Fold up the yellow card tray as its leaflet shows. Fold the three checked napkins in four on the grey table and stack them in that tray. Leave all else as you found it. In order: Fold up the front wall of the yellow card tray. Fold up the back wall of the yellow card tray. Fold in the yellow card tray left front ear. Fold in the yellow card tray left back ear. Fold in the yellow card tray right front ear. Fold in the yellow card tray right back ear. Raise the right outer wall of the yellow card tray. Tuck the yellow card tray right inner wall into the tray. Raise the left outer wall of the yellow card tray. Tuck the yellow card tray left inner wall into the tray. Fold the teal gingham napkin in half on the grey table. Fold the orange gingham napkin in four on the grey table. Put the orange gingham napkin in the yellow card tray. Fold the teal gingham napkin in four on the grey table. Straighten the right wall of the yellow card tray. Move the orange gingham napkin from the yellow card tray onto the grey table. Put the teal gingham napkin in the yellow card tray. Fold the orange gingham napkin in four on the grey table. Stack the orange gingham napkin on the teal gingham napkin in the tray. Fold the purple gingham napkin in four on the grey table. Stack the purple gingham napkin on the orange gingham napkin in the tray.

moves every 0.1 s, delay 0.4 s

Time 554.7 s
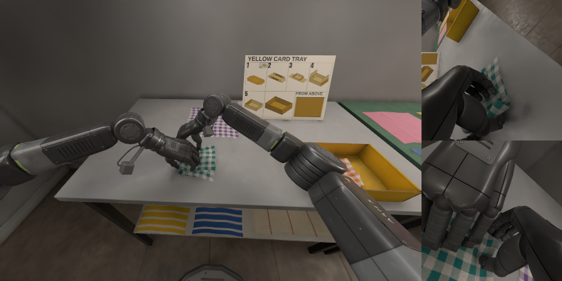C543 R473603344500600500400500510039t515520624i521574625m504574626r488575622l473576609e556571298 L470603323506598520401504510039t515481624i521427625m504426625r487425622l472423609e378558278 E502534

R501503499500499501500t500505500i500496500m500495500r500495500l500496500 L500503499t500496500i500505500m500505500r500505500l501505500
R500502499t500505500i500496500m500494500r500495500l500495500 Lt500496500i500505500m500505500r500505500l501505500
Rt500506500i500496501m500494500r500495500l500495500 Li500505500m500505500r500505500l500505500
Rt500506500i500496500m500495500r500495500l500495500 L499502499t500496500i500506500m500505500r500505500l500505500
R500501499t500506500i500495500m500494500r500495500l500495500 Lt500496500i500506500m500505500r500505500l500505500
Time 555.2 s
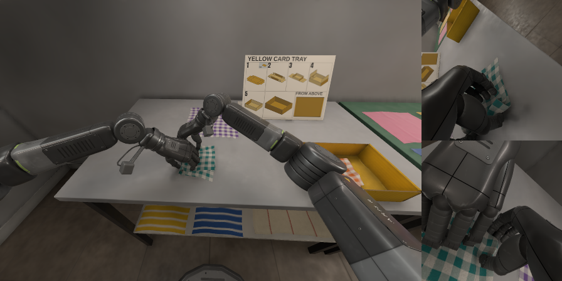C543 R473603345500600500401500510033t515522625i521571625m504569626r488571622l472573609e556571298 L470603323506598521401504510032t515477624i521429625m504430625r487430622l472428609e378558279 E502534

Rt500507500i500493500m500494500r500495500l500494500 Lt500496500i500506500m500505500r500505500l500505500
Rt500507500m500494500r500495500l500494500 Lt500495500i500502499m500505500r500505500l500505500
Rt500508499i500494499m500494499r500495500l500494500 Lt500495500m500505500r500505500l500505500
Rt500508499i500493499m500493499r500495500l500494500 L500502499t500494500m500505500r500505500l500505500
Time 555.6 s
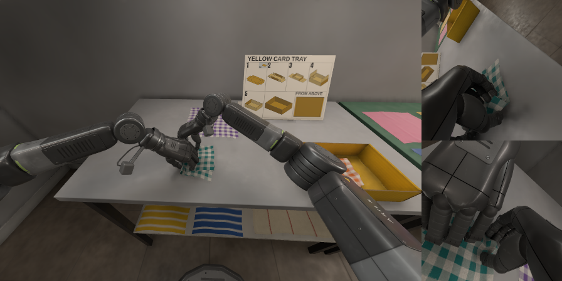C543 R473603345500600500400500509024t515526625i521566626m504562626r488565622l472567609e556571298 L470603323506598521401504510024t515473624i521433626m504436625r487436622l472434609e378558278 E502534

Rt500508499i500494500m500494499r500495500l500494500 Lt501493500i500501500m500505500r500505500l500505500
R501501499t500507499i500495500m500494499r500495500l500494500 Lt500494500i500499500m500505500r500505500l500505500
Ri500494500m500494500r500495500l501494500 L500502499t500494500m500505500r500506500l500505500
Rt500501499i500493499m500494499r500495500l501494500 Lt500494500m500505500r500506500l500505500
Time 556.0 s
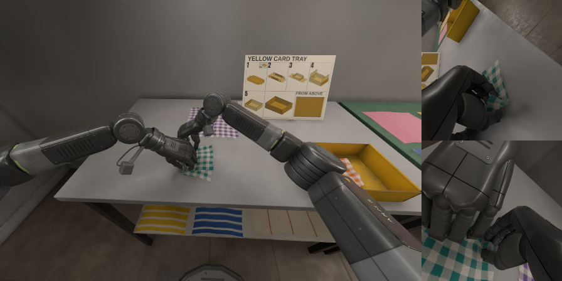C543 R473603344500600500400500509012t515531625i521560626m504556626r488559622l472560609e556571298 L470603323506598521401504510017t514470625i521434625m504442625r487442622l472440609e378558278 E502534

Ri500493498r500495500 Lt500494499m500506499r500505500l501505500
Rt501511497i499494497m500495497r500496500 Lt500492499i501498500
Rt503526491i498488495m501493496 Lm501502499
Rt505538483i497481491m501490494 Lt501490497i500502500m501505498r500495500l500495500
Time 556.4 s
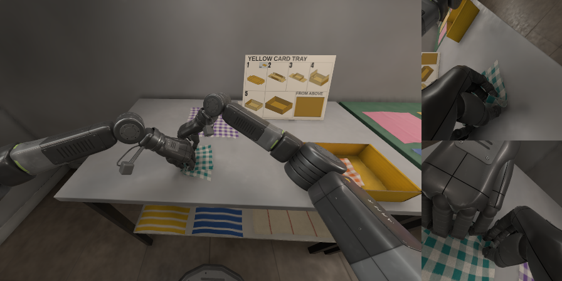C543 R473603344500600500400500509003t515535625i521554626m504552627r488553622l472553610e556571298 L470603323506598521401504510007t515463625i520434625m504448626r487448622l472446609e378558278 E502534

Rt505540480i498478490m502488493 Lt503476490i500510498m501509496
Ri498477489 Lt505465481i499517495m501514493
Ri497476489 Lt505463478i499517494m502515492r500499500l500499500
Lt505464479
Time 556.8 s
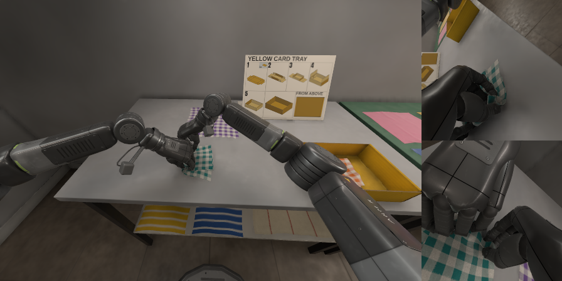C543 R473603344500600500400500509000t515536625i521552626m503549626r488547622l473548610e556571298 L470603323506598521401504510005t514460626i521434625m503448627r487453622l473451609e378558278 E502534

Ll500501500
Rt505537480
R501501500m503488493 L501500498i500515495
R502497500i498475488 L501497498499500501500
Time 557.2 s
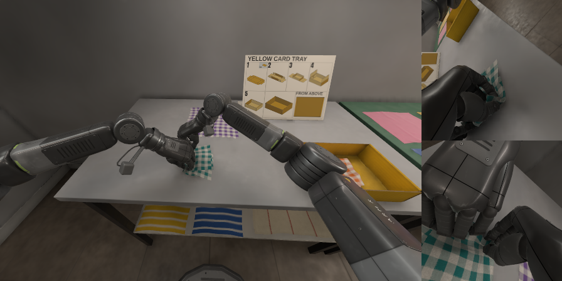C543 R473602344499600500400499509000t515540624i521554627m502549626r488547622l473548610e556571298 L470603323506598521401504510000t515455624i520439624m501448627r487448622l472446609e378558278 E502534

R502492500m502487493 L501492498499500502500
R502486500501501499500 L501485498500500502500m504516492r500501500
R502480500 L502479497500499502500i500515494
R502477499 L502476497500499502500
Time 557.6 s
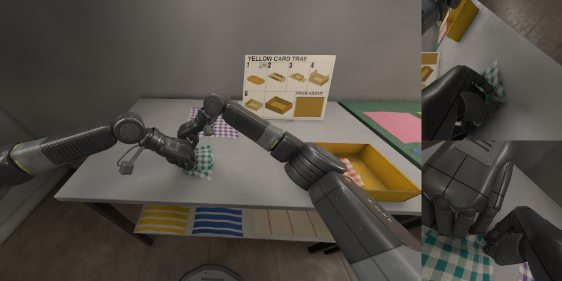C543 R473602344499600500400499509000t516540624i521554627m505550626r488547622l473548610e556571298 L470603323505598521401503510000t515455624i520439624m501448627r487448622l472447609e378558278 E502534

R502475499 L502476496500500502500m500518490
R502475499500499500500 L502476496500500502500
R502475499 L503476496500499501500
R502475498500499500500 L503475497
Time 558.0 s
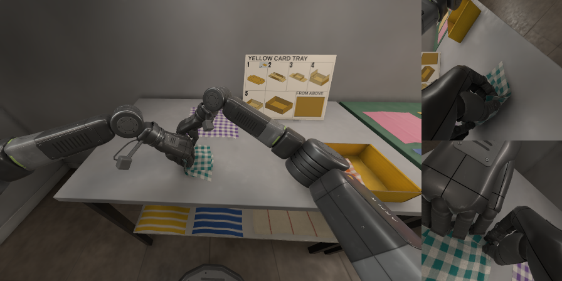C543 R473597344500600500400500510000t517540624i521554627m506550627r488547622l473548610e556568298 L470597322503598520400501509000t518455624i521439624m506446629r487449622l472447609e379555279 E502534

R502475498500499500500 L503475496500499500500e503487502
R502475497 L503475496500498500500e502486501
R502475497500499500500 L503475496
R503475498 L503475496
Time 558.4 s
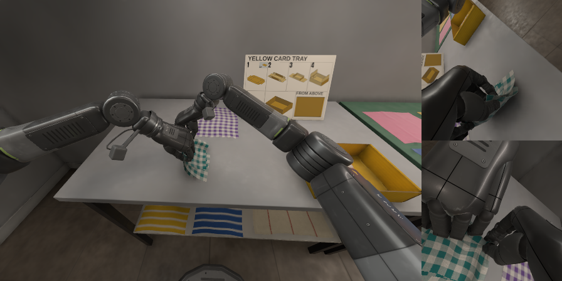C543 R473588344500600500400500509000t517540624i521554627m506550627r488547622l473548610e556563299 L471588322501598521400499508000t517454623i520438624m502447628r487449622l472447609e380551280 E502534

R503476498500498500500 L503475496500499500500
R502477498 L503477497
R502479498e497485500 L502479497500499501500
R502483498 L502483497
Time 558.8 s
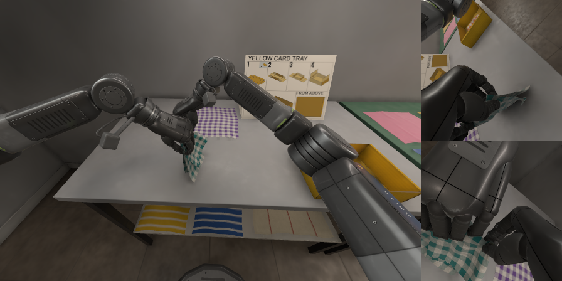C543 R474578343500600500400500508000t517540624i521554627m506550627r488547622l473548610e555558300 L472578321501598521400500507000t517454623i520438624m502447628r487449622l472447609e380546280 E502534

R502488498 L502487497500499500500
R502493499 L502493498
R501497500501499500500
hold
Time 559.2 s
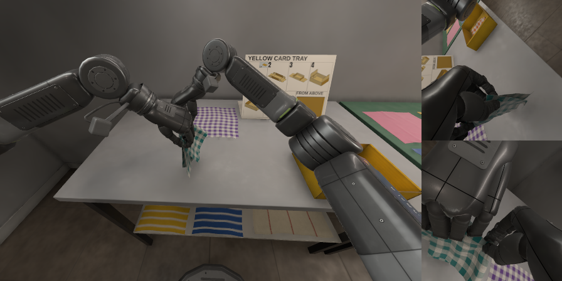C543 R474570342500600500400500506000t517540624i521554627m506550627r488547622l473548610e554553300 L472570320500598521400499506000t517454623i520438624m502447628r487449622l472447609e382543281 E502534

hold
hold
hold
hold
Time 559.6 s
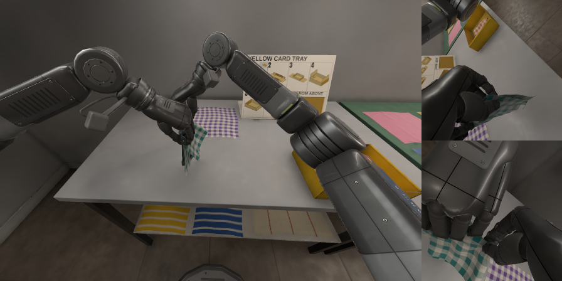C543 R474568342500600500400500506000t517540624i521554627m506550627r488547622l473548610e553551300 L473568320501598520400500505000t517454623i520438624m502447628r487449622l472447609e382542281 E502534

hold
hold
hold
hold
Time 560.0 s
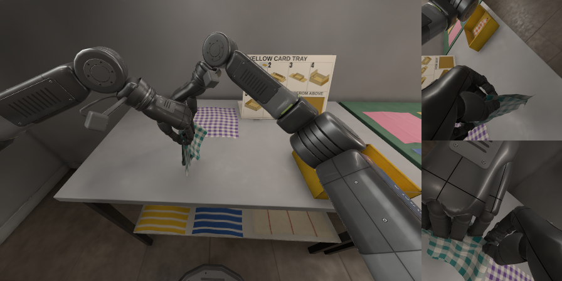C543 R474568342500600500400500505000t517540624i521554627m506550627r488547622l473548610e553551300 L473568320501598520400500505000t517454623i520438624m502447628r487449622l472447609e382542281 E502534

hold
hold
hold
hold
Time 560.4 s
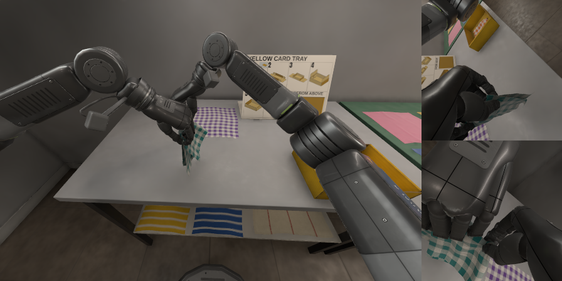C543 R474568342500600500400500505000t517540624i521554627m506550627r488547622l473548610e553551300 L473568320501598520400500505000t517454623i520438624m502447628r487449622l472447609e382542281 E502534

hold
hold
hold
R501500499500500498500 L501500499500500498500
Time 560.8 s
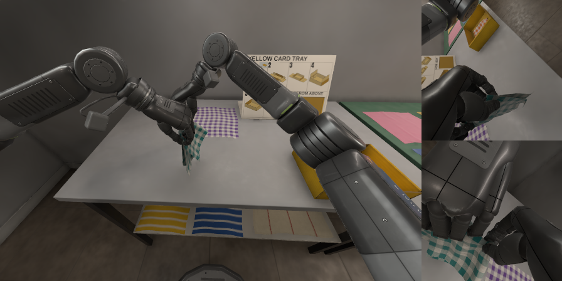C543 R474568342500600500400500505000t517540624i521554627m506550627r488547622l473548610e553551300 L473568320501598520400500505000t517454623i520438624m502447628r487449622l472447609e382542281 E502534

R501501499500500495500 L500501499500499496500
R500503499500500492500 L499503499500499493500
R499504499500499490500 L499504498500499490500
R499506499499499489500 L499505499499499488500
R499506499499499488500e481484498 L499505499499499488500
R499506499500499487500e482480496 L500506499500499488500
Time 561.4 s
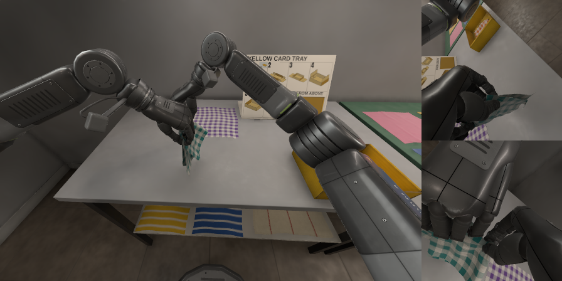C543 R474568342503600500400503505000t517540624i521553627m506550627r488547622l473548610e552550300 L473568320503598520400502505000t517454623i520438624m502447628r487449622l472447609e381543281 E502534

R500505499500499487500e481479495 L500505499500499487500
R501505499500500488500e481482495 L500505499500500487500
R501505500500500488500e479484494 L501505499500500487500
R502504500500500488500e478485493 L501505499500500488500
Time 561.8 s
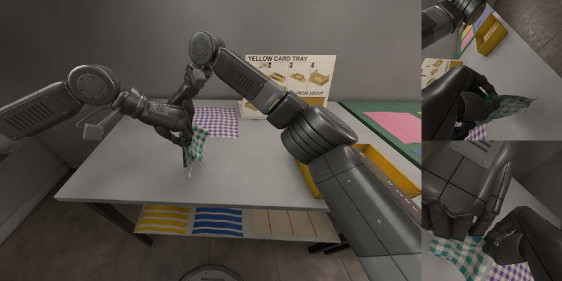C543 R474571342518598499402518504000t517540624i521554627m506550627r488547622l473548610e546546299 L473571320517597519401516503000t517454623i520438624m502447628r487449622l472447609e377548277 E502534

R502504499500500489500 L501505498499500489500
R502502499500500491500 L501503499500500491500
R501502499500500494500 L502502499500499493500
R501501499500500497500 L501501499
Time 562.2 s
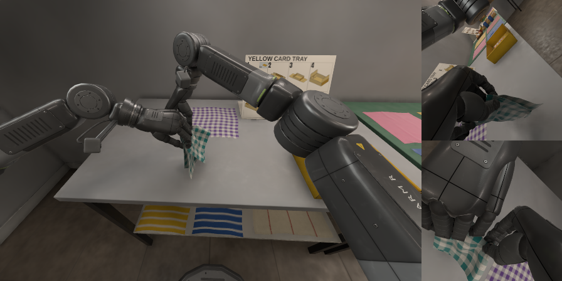C543 R474573342535594499406535504000t517540624i521554627m506550627r488547622l473548610e539538298 L473573320533592519406533503000t517454623i520438624m502447628r487449622l472447609e373555272 E502534

R502500499
hold
hold
hold
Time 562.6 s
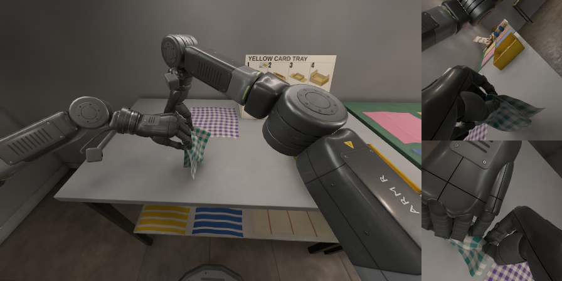C543 R475574342546589498411546503000t517540624i521554627m506550627r488547622l473548610e532535296 L474575320545587519411545503000t517454623i520438624m502447628r487449622l472447609e371559269 E502534

hold
hold
hold
hold
